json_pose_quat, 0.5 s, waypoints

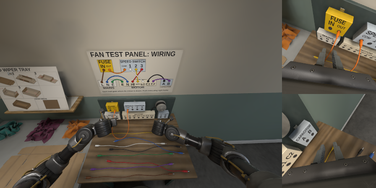R 541 -209 973, 50 -50 -71, -71 -71 0, 28. L 538 223 1053, 70 14 -70, 20 -98 0, 21. Base. Head 0 40. Camera 133 0 1642, 77 0 -64, 0 -100 0
{"right": {"position": [0.541, -0.209, 0.973], "rotation": [0.145, 0.854, -0.354, 0.353], "gripper": 0.028}, "left": {"position": [0.538, 0.223, 1.053], "rotation": [0.039, -0.918, -0.090, -0.384], "gripper": 0.021}, "base": [0.000, 0.000, 0.000], "head": [0.000, 0.699]}

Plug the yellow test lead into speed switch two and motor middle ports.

{"right": {"position": [0.548, -0.227, 0.896], "rotation": [0.227, 0.741, -0.551, 0.308]}, "left": {"position": [0.533, 0.264, 0.971], "rotation": [0.154, -0.848, -0.366, -0.352], "gripper": 0.027}}
